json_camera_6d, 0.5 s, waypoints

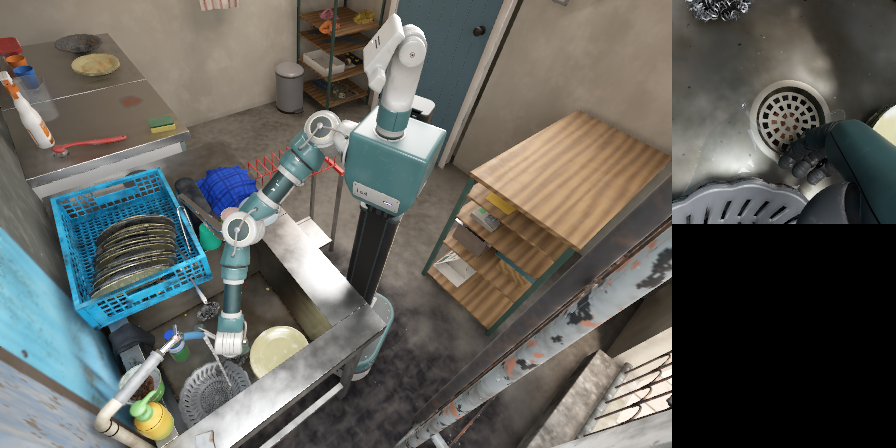R -365 459 1150, -37 86 35, 19 -30 93, 63, tips 15 11 125, 21 88 125, 4 89 125, -13 90 122, -29 61 110. Base. Camera 1251, 9 -66 -75
{"arm": {"position": [-0.365, 0.459, 1.150], "rotation": [-0.910, -0.412, 0.052, 0.190, -0.303, 0.934], "gripper": 0.063, "thumb": [0.015, 0.011, 0.125], "index": [0.021, 0.088, 0.125], "middle": [0.004, 0.089, 0.125], "ring": [-0.013, 0.090, 0.122], "little": [-0.029, 0.061, 0.110]}, "base": [0.000, 0.000, 0.000]}

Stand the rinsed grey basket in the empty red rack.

{"arm": {"position": [-0.364, 0.451, 1.133], "rotation": [-0.915, -0.404, 0.014, 0.136, -0.276, 0.952], "gripper": 0.063, "thumb": [0.015, 0.010, 0.125], "index": [0.021, 0.088, 0.125], "middle": [0.004, 0.089, 0.126], "ring": [-0.013, 0.090, 0.122], "little": [-0.027, 0.055, 0.109]}, "base": [0.000, 0.000, 0.000]}
